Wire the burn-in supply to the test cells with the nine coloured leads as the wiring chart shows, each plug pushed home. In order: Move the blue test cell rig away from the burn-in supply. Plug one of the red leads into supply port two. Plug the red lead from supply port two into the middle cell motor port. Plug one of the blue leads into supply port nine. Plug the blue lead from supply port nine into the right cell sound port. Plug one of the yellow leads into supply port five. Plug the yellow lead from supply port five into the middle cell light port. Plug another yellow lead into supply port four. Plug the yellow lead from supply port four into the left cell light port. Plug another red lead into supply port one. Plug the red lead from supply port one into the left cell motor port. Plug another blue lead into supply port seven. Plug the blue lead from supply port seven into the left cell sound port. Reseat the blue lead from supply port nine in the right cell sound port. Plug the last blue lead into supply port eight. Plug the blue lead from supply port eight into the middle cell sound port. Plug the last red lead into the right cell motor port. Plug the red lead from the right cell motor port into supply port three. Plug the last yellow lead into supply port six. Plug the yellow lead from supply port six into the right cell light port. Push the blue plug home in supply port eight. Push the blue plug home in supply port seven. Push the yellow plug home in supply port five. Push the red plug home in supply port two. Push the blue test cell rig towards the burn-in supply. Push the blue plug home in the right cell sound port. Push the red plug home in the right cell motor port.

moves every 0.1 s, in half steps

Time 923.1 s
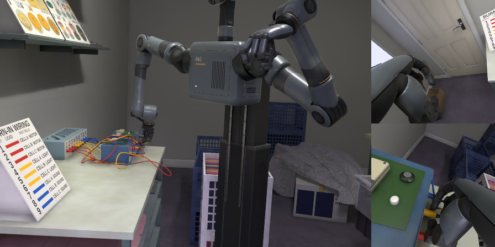C509 R445610769471596495518510598008t518529608i525562609m506544575r487540567e452477745 L549500516484598489580519557010t518472607i526435609m506456575r487460567e618530565

Ri500496500
Ri500496500
Ri500496500
R498502499t499502500i500501500
Rt499503500
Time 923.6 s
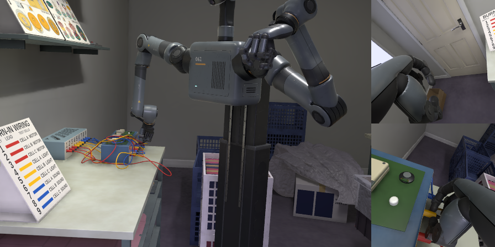C509 R445610769471596495518511598002t518533607i525558609m506544575r487540567e452477745 L549500516484598489580519557010t518472607i526435609m506456575r487460567e618530564

Rt499504500
Rt500504500
Rt500504500
Rt501502499i500497499m500500499r500500499
Rt501502499i500496499m500500498r500500498
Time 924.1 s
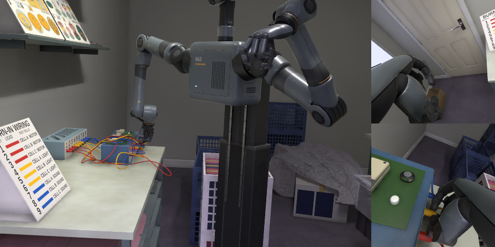C509 R445610769471596495518511598000t517537607i525560608m506544575r487540567e452477745 L549500516484598489580519557010t518472607i526435609m506456575r487460567e618530564

Rt501502498m500500497
Rt501503498i500496498r500500498
Rt501504498i500495498m500500498r500500498
Rm500500498r500500498
Rt501505498i500494498r500500498
Ri500494497m500500498
R497500498t501506497i500493496
R492500494t501507497i499492496r500501499
